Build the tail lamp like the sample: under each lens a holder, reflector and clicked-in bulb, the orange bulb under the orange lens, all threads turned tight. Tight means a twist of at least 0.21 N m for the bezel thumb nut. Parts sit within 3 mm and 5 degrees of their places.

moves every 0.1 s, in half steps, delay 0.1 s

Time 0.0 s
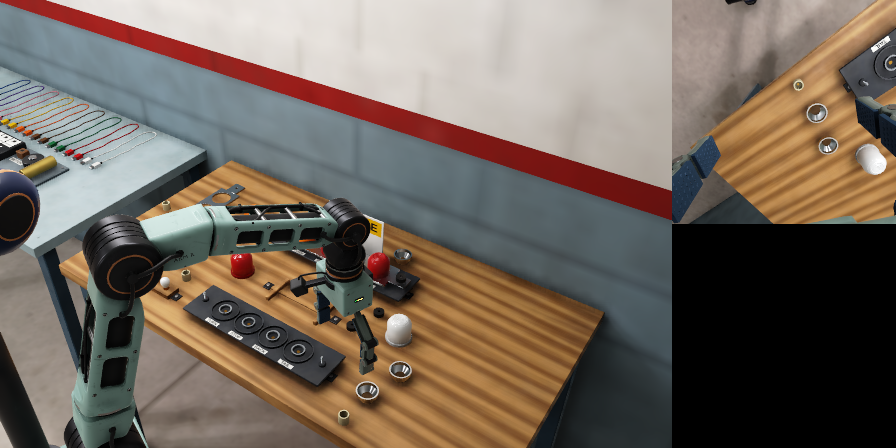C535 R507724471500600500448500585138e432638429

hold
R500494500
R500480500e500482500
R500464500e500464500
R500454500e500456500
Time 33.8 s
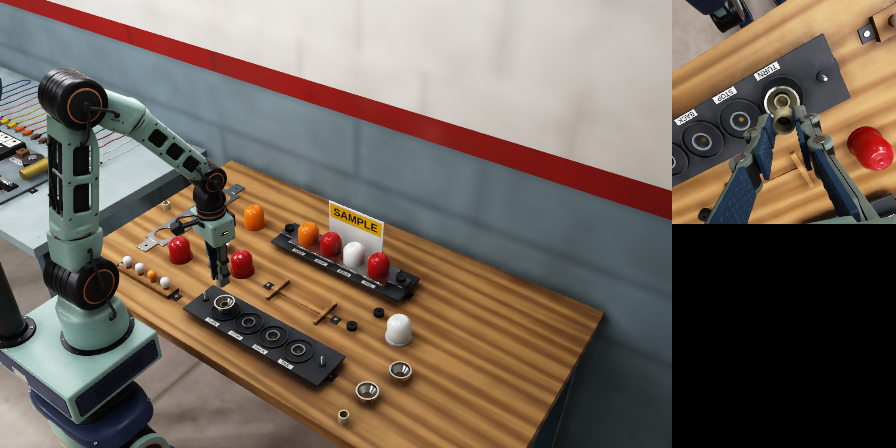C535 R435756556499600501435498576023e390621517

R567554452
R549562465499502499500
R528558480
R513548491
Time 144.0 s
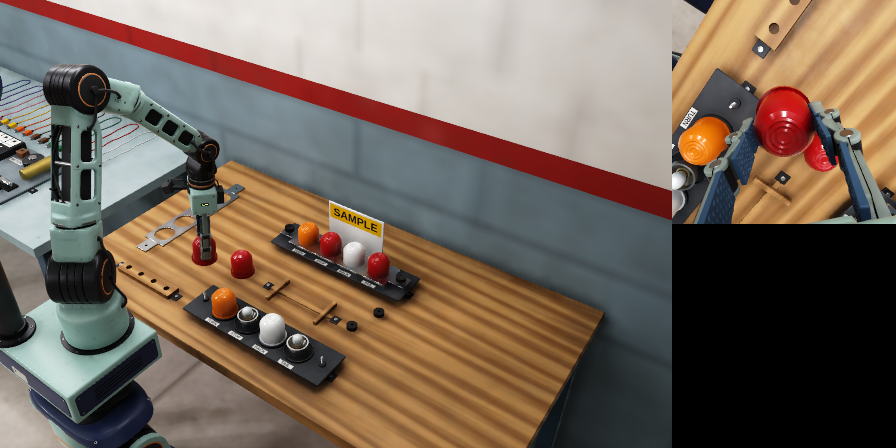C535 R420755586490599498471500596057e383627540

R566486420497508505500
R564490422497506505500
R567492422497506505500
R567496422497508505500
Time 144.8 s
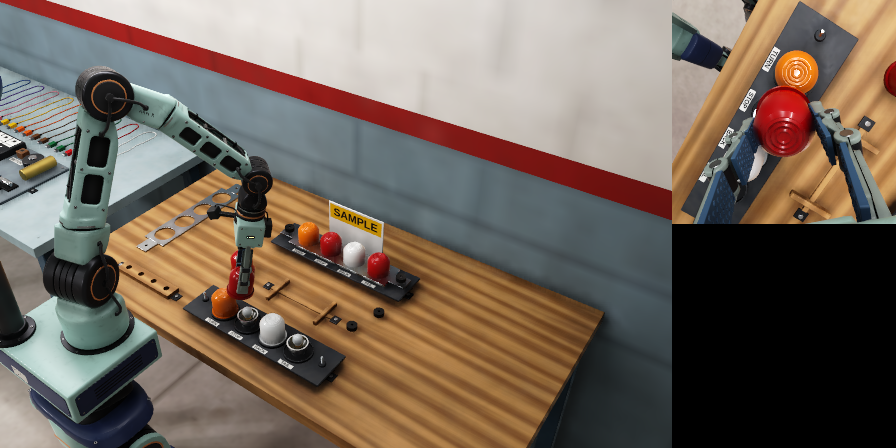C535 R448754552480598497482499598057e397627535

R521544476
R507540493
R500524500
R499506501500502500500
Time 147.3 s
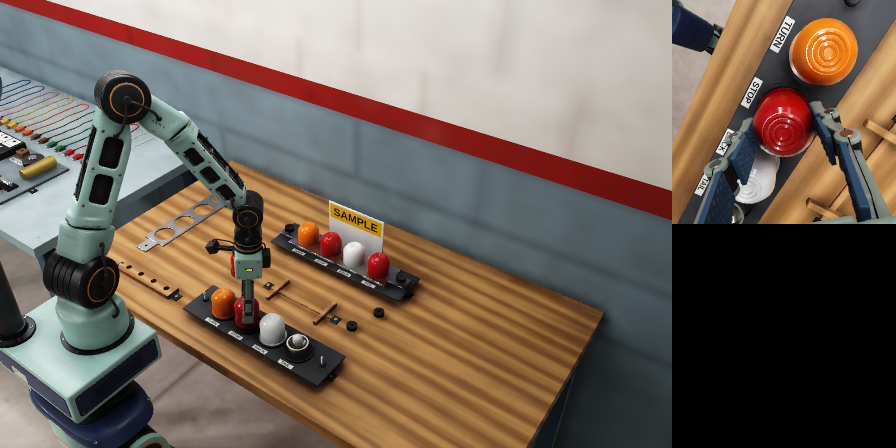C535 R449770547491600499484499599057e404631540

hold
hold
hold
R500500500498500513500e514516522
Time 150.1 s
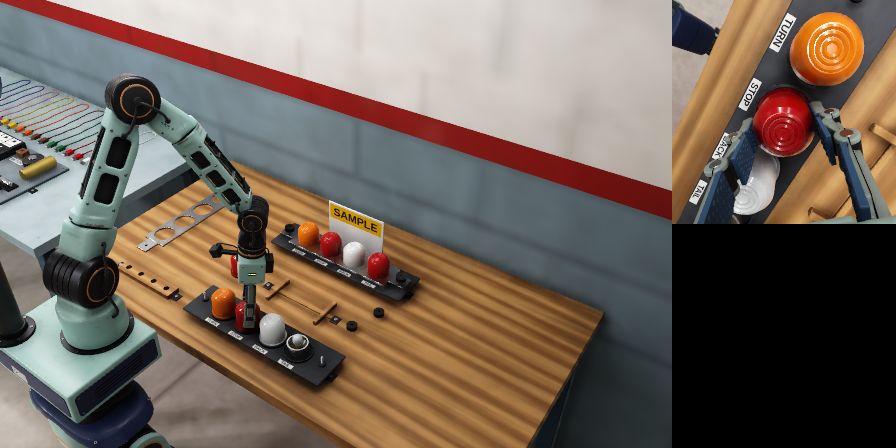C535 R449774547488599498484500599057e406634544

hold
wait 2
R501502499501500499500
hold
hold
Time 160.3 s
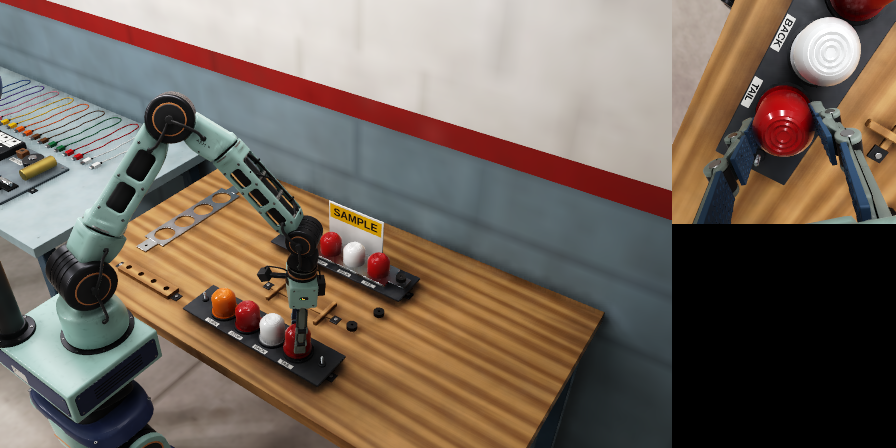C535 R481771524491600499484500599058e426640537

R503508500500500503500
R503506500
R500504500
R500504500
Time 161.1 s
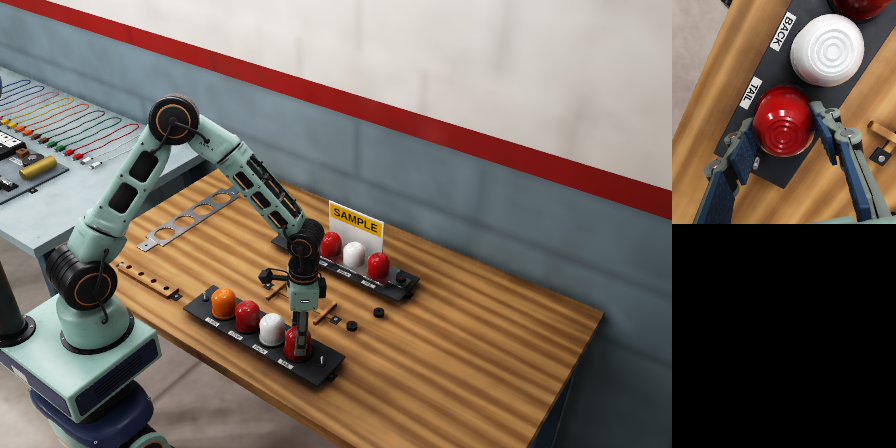C535 R481773524492600499484500599058e427641537

hold
hold
hold
hold
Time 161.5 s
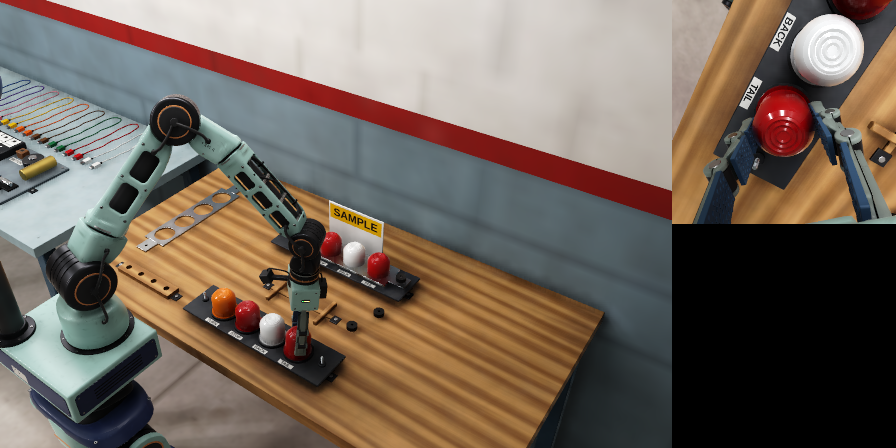C535 R481773524490599498484500599058e427642538

hold
R500502500
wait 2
R500498500
R501494501
R501492501501500501500
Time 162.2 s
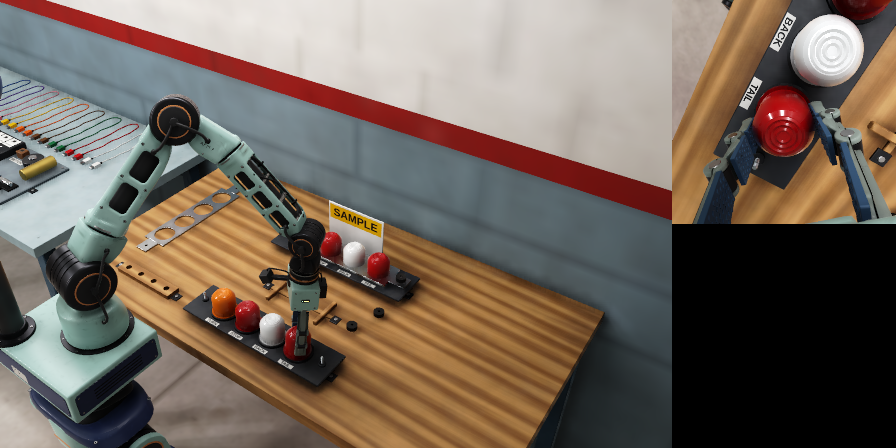C535 R481773524490599498484500599058e427642538

R501492501
hold
hold
hold
hold
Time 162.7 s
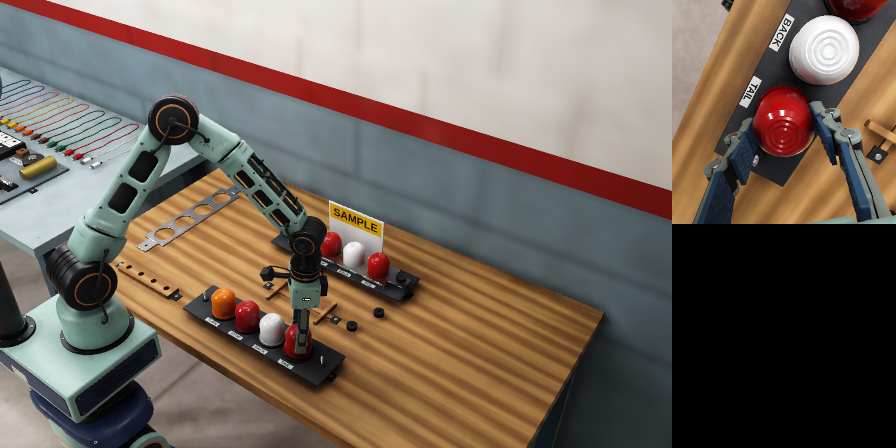C535 R481772524489599499484500599058e427641537

R497502500
R497504500499500499500
R500504500
R500504500
R500504500
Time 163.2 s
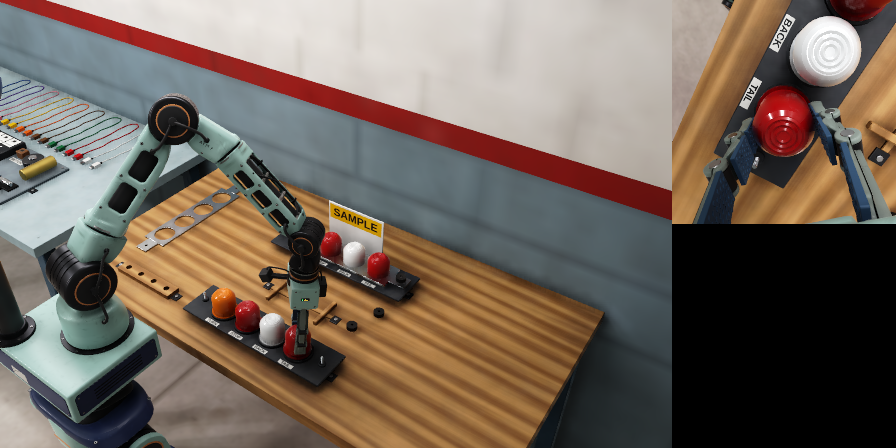C535 R481773524490599498484500599058e427641538

R500502500500500497500
R500502500502500493500
R500502500502500490500
R499502499501500489500
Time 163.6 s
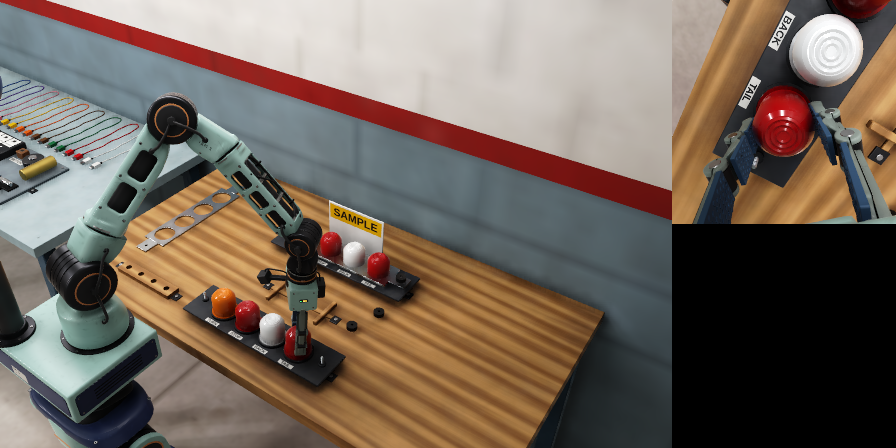C535 R481773524494600499484500599058e426640537

R497502500500500492500
R499504501
R499506501
R500506500
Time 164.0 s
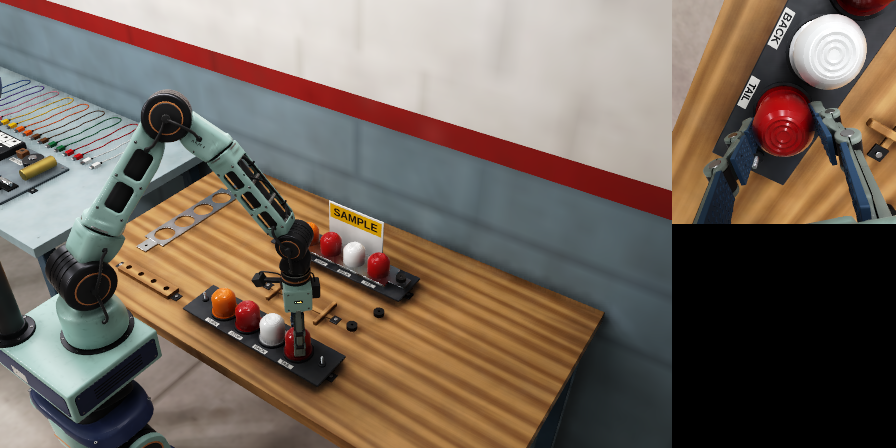C535 R481774524498600499484501599058e424639537

R499506499
R500500500
hold
hold
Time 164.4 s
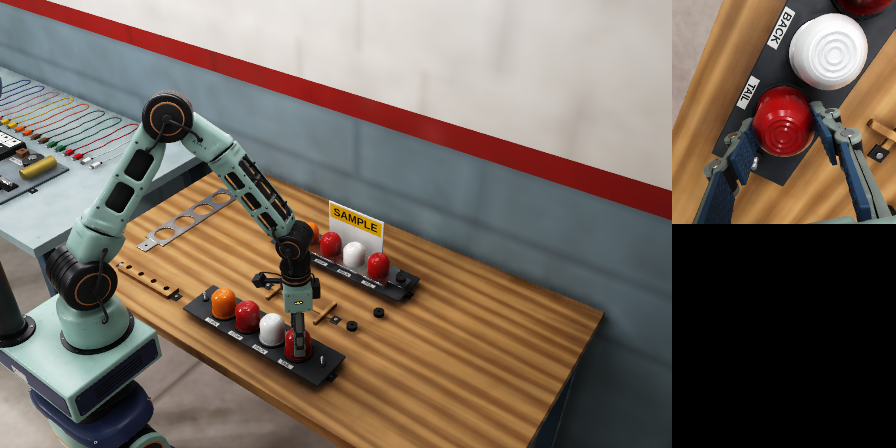C535 R481774524498600499484501599058e424639537

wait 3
R499500499
R499502499
hold
hold
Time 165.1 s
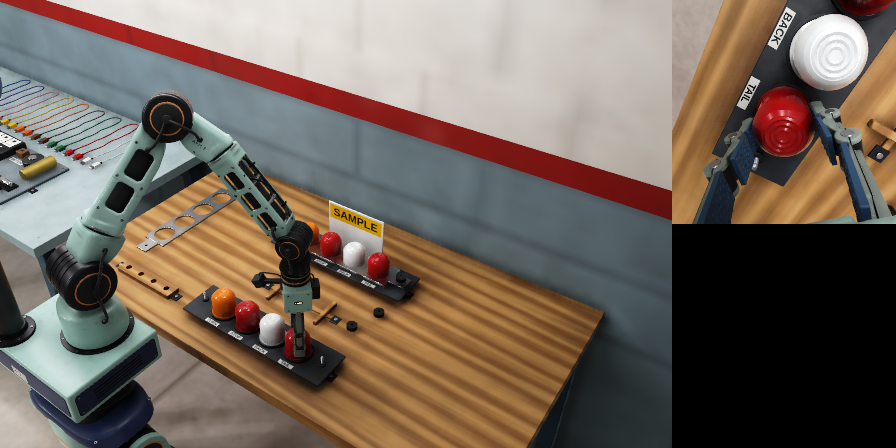C535 R481774524498600499484500599058e424639536

R500502500500500500512
hold
hold
hold
R500484500
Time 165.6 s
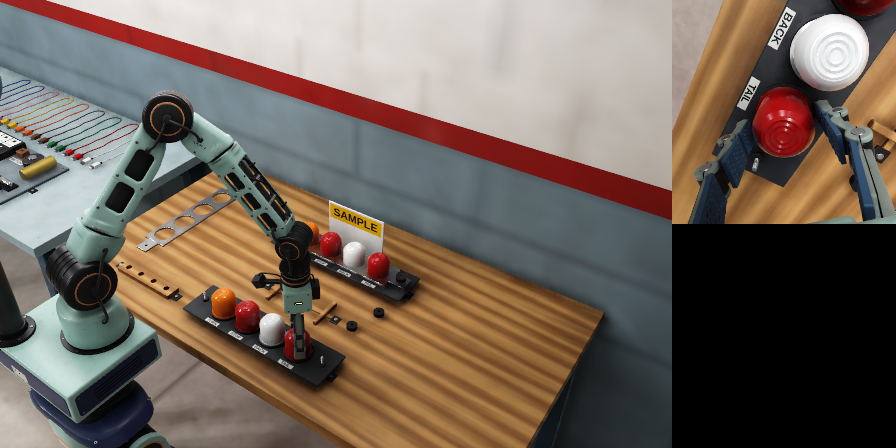C535 R481775524498600499484500599070e425639536

R500456500
R497428508503498500500
R490408519503494500500
R477414537500490500532
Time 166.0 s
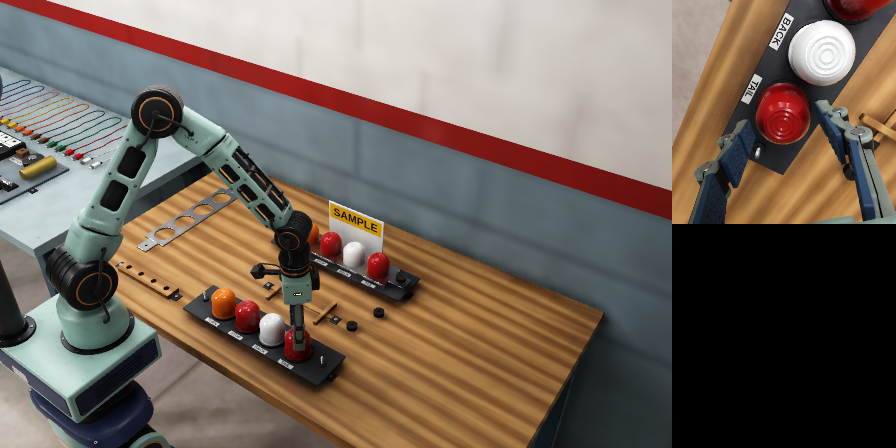C535 R480766525499600500484500599070e419635534

R462434563499486501500
R451456581499486501500
R445472589500488500500
R444482590500488500500
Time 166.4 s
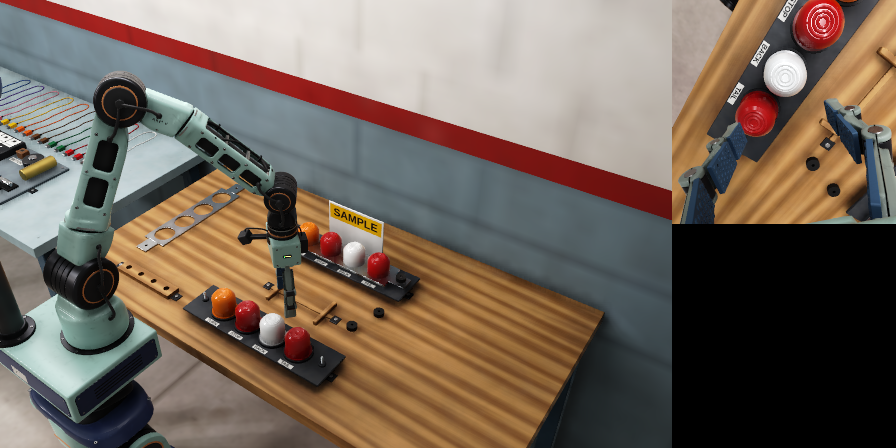C535 R473750537499600500475500597095e404627531

R442490594501486501500
R442496594501486501500
R442500594501486501500
R442504594500486500500
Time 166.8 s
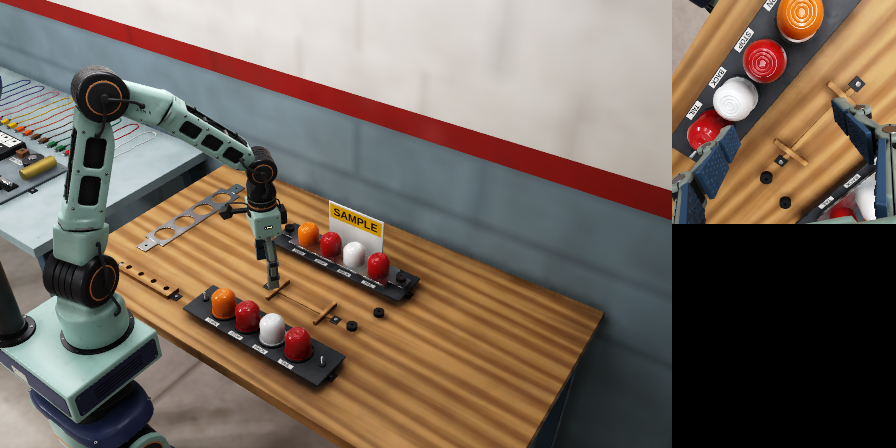C535 R460748557499600500465500594102e396625531

R444508593500486500500e477508531
R444510593501488501500e478512536
R444512593501488501500e481514536
R445512592503486500500e482514537
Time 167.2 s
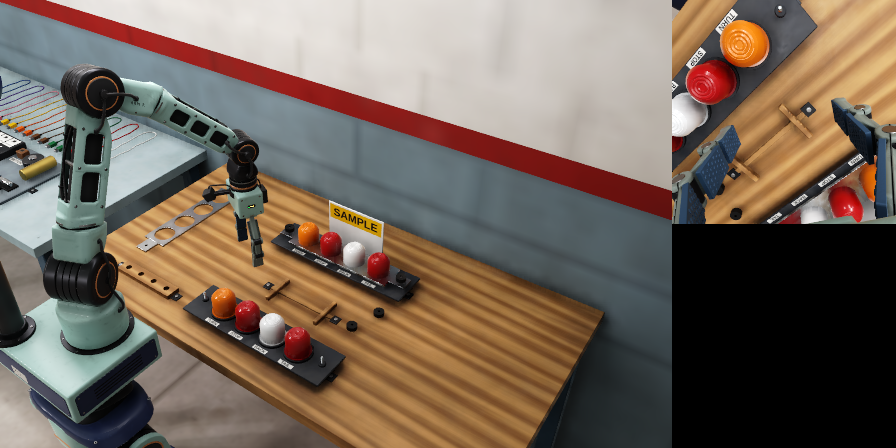C535 R446749581499600499455501589102e390628540

R444514590503486500500
R442516592501486501500
R445518592500486500500
R445520592501488499500
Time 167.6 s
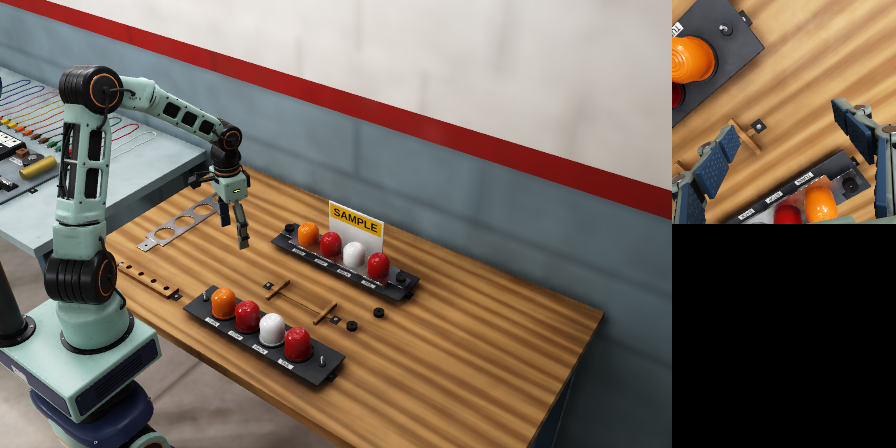C535 R434753601499600499446500584102e386632550

R444522590503488500500
R445522589503486500500
R444524593503486500500
R444526593503488500500
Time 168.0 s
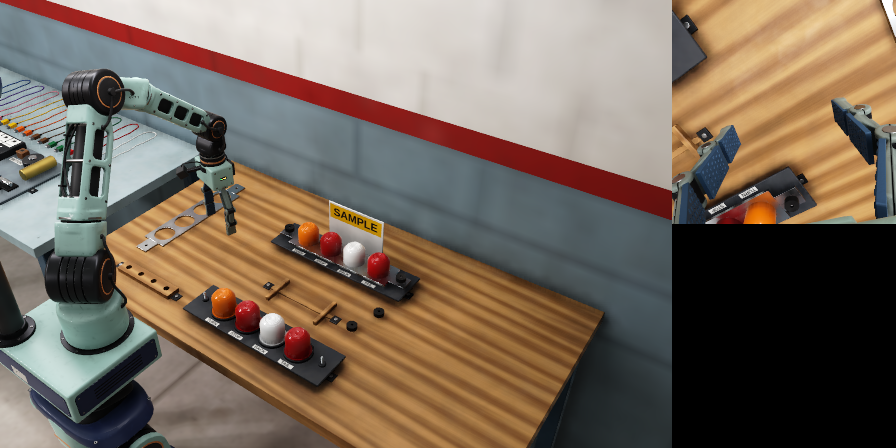C535 R423757618500600499439500579102e383638558

R445526589501488501500
R445528589501486501500
R448530589503486500500
R448532589503486500500
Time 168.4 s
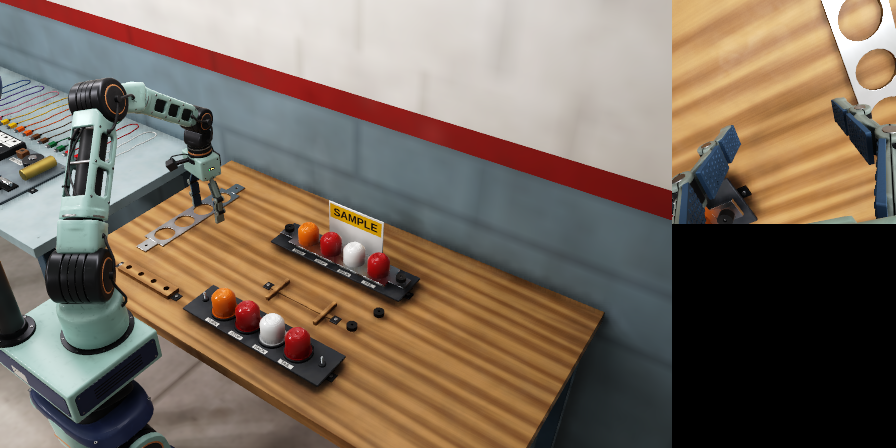C535 R410763638499600499431500572102e380649570

R445536589503486500500
R447540585503488500500
R453540577503488500500
R462540566503490500500
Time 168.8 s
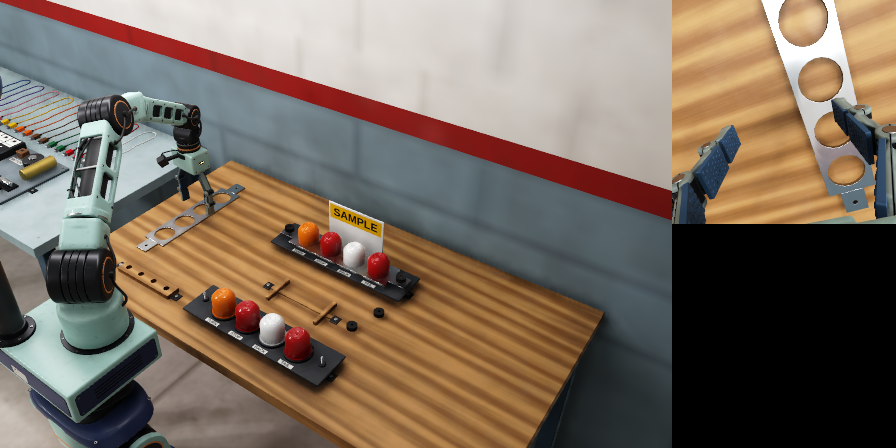C535 R399770658500600499424500565102e377665581

R476538545503492500500
R487528525
R495514510
hold
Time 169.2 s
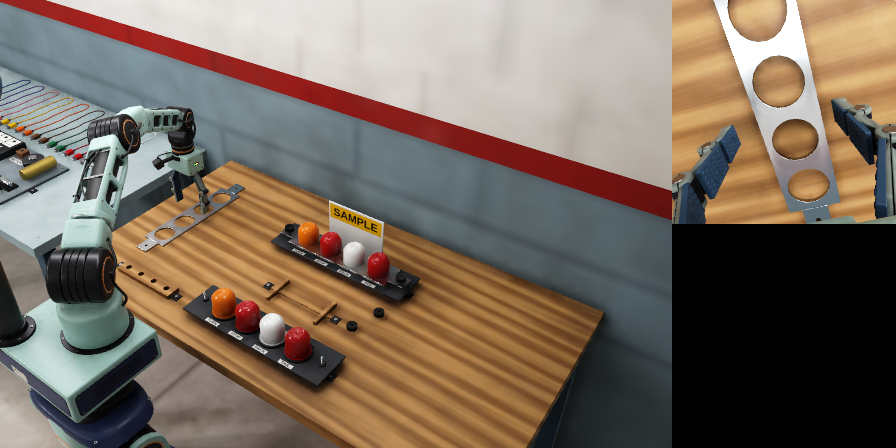C535 R392778668500600500420500560102e377679587

R500500500500500500500
hold
hold
R501516501
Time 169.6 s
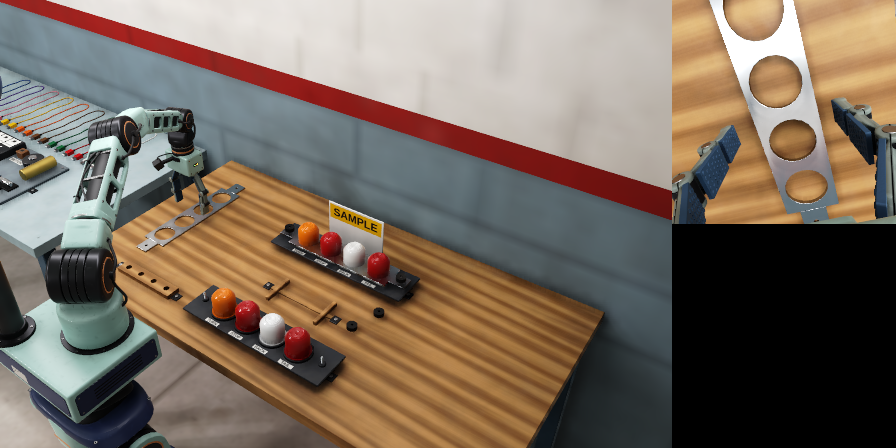C535 R392779669500600500420500560102e377679587

R503534503500498500500
R501538504
R500530503
R500518500
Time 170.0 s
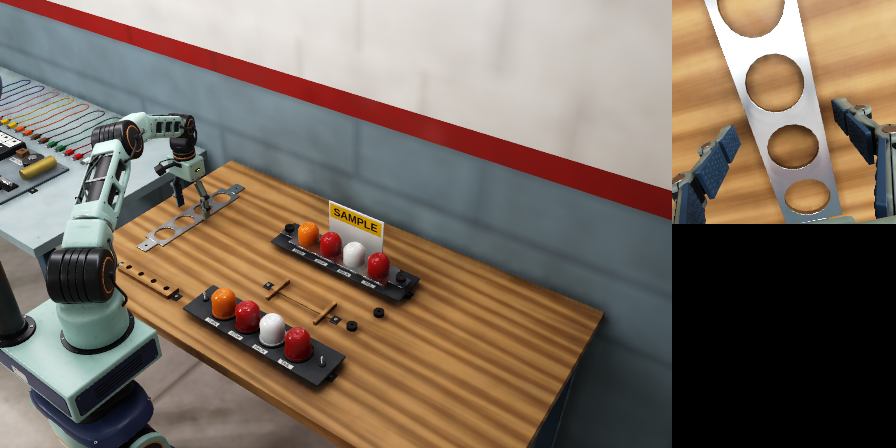C535 R392785669500600500420500559102e377684589

R500508500
hold
R500500500500500500468
hold
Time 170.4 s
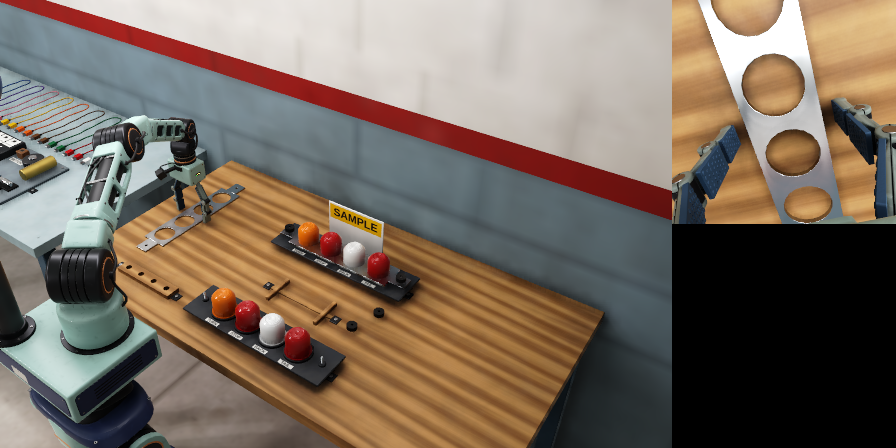C535 R392787669500600500420500559102e377684589

hold
hold
hold
hold
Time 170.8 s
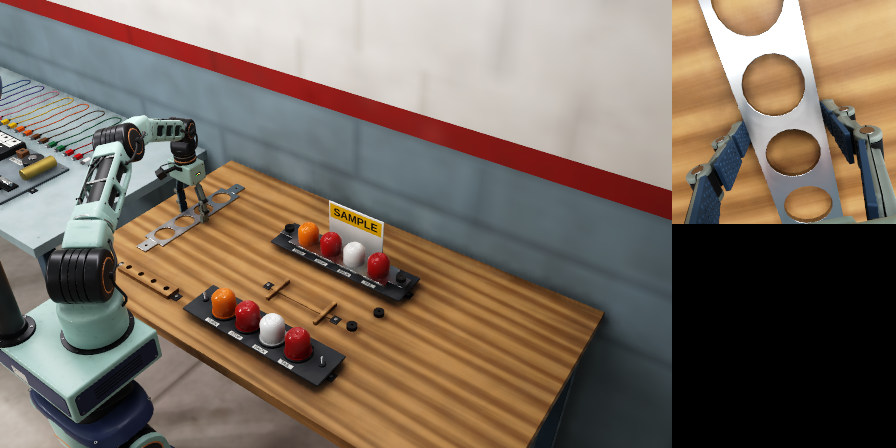C535 R392787669500600500420500559080e378684589

hold
hold
hold
hold
R503472495500506500500e489480494
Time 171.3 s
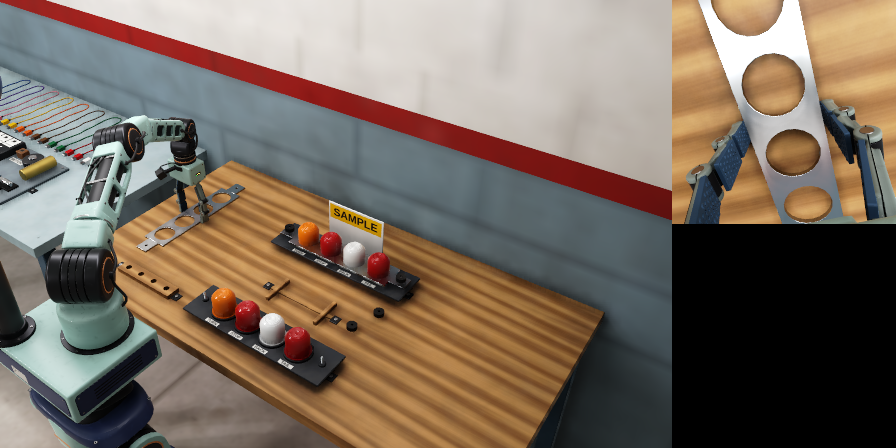C535 R392787669500600500420500559079e377684589

R508444485500514500500
R519426459500522500500
R532430434500528500500
R542440420500532500500
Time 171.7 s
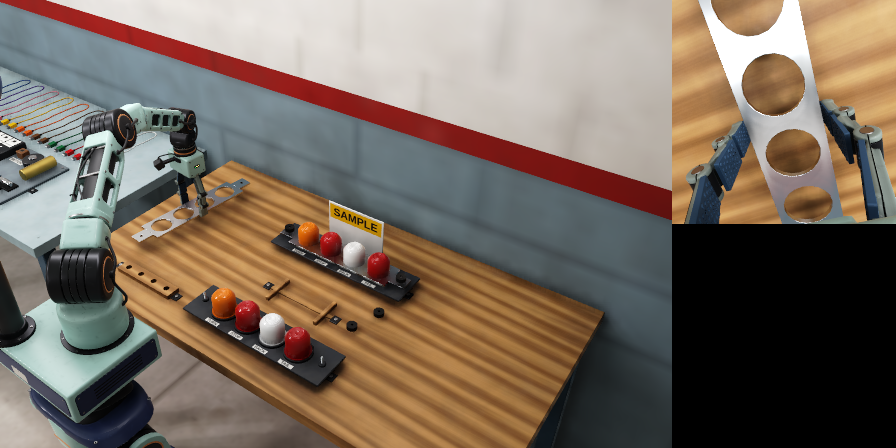C535 R396775663500600501428499569079e375674585

R543452413497532500500
R548462406497532500500
R548470406497532500500
R548474404497532500500
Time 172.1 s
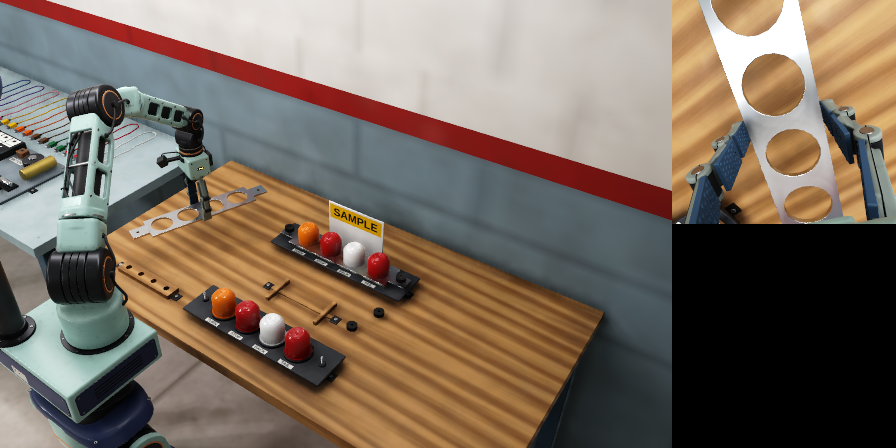C535 R405765643500600501447499585079e376654574

R548476404497532500500
R550478405497530500500
R550482402497532500500
R551484401497532500500
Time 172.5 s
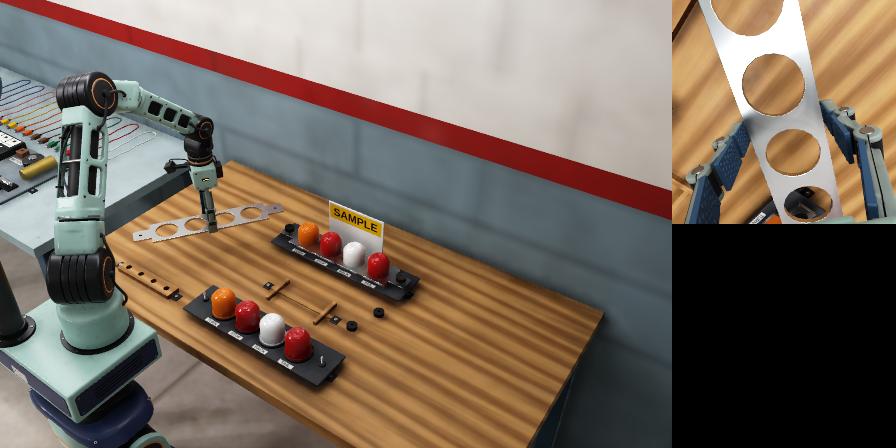C535 R416761622500600501469499595079e378641562

R548486404499532499500
R550488402499532499500e508470458
R548490404499530501500e509476462
R548492404499530501500
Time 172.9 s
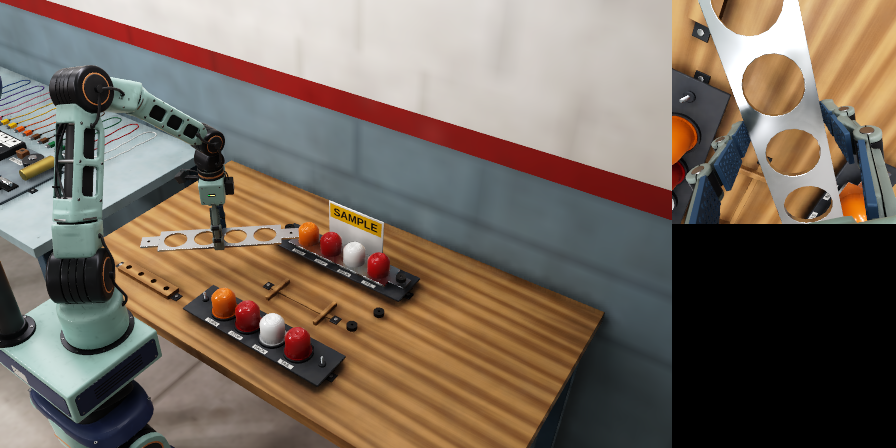C535 R427758601500600501494499600079e380633551

R551494401497532500500
R551496404497532500500
R550498405497532500500
R550500402499532499500
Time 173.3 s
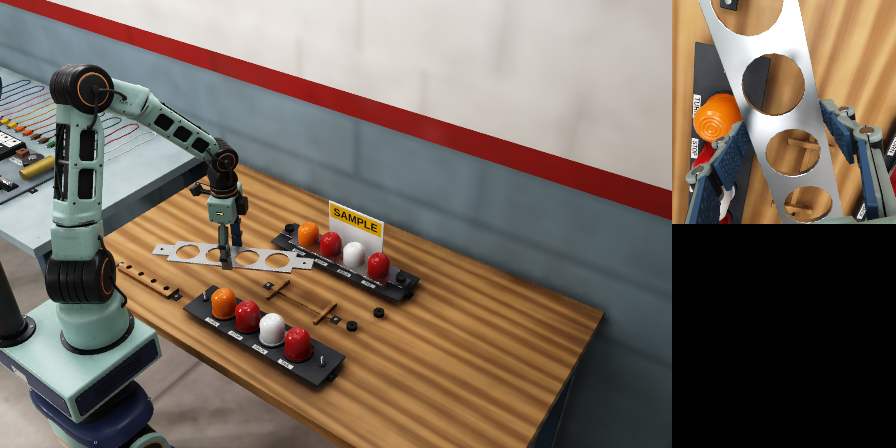C535 R439757577499600500521500598079e385628541

R550502400499532499500
R550504402499532499500
R550508405497530500500
R543512413499528501500
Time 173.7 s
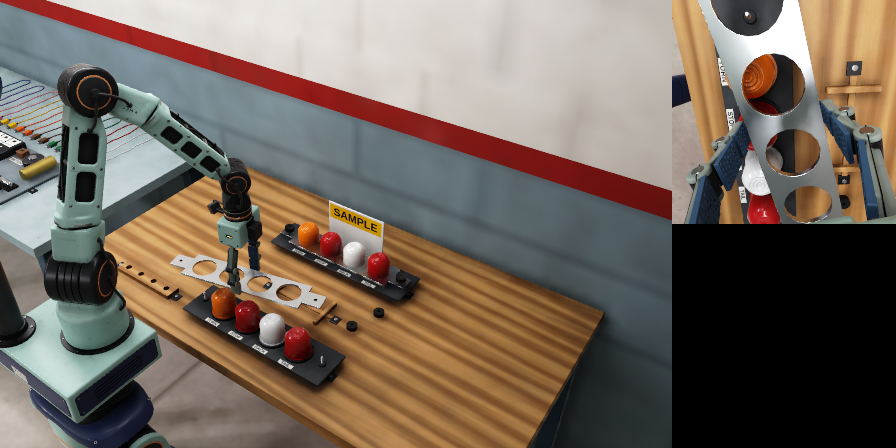C535 R449758557500600501542499591079e389626537

R539518423500526500500
R529522442499520499500
R518524463499514499500
R508514485499508499500
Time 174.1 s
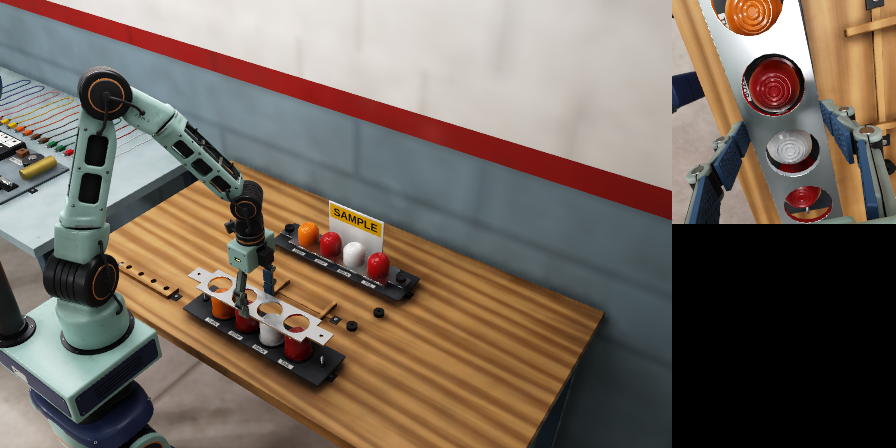C535 R456762542499600501557500582079e397627536

hold
hold
hold
R501506501
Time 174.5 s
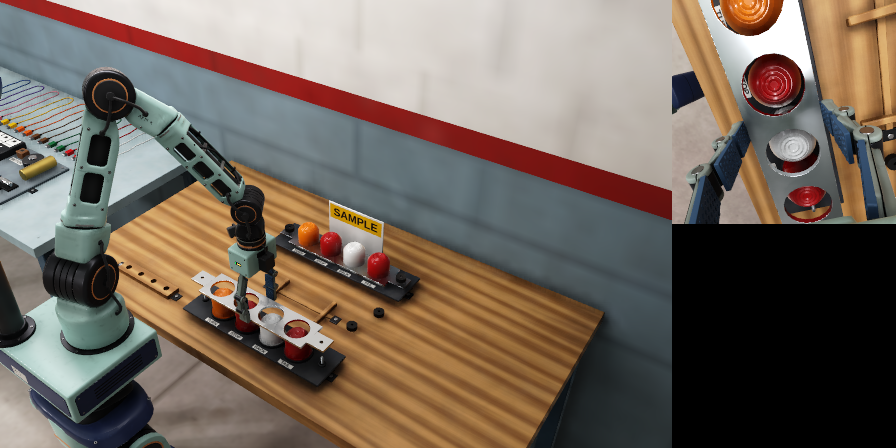C535 R457763541500600500559500581079e398628537

R500514500501498499500
R500516500
R500514500
R500514500
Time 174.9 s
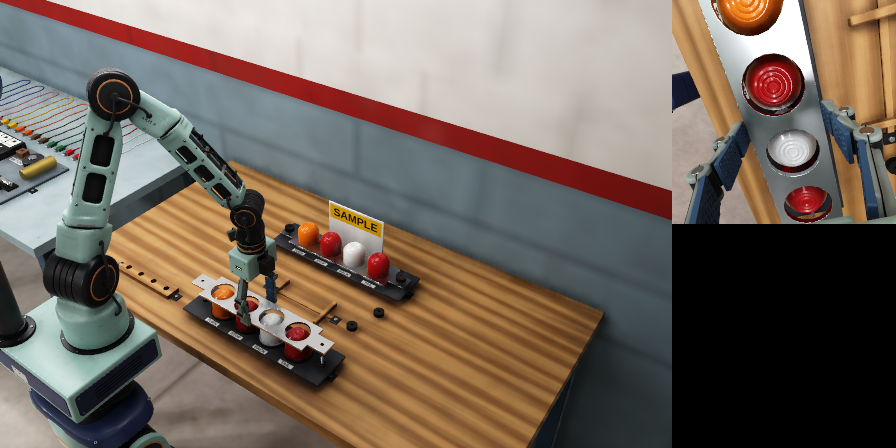C535 R457766541500600501558499581079e400629538

R501512499
R497506500
R496502504
R498500504
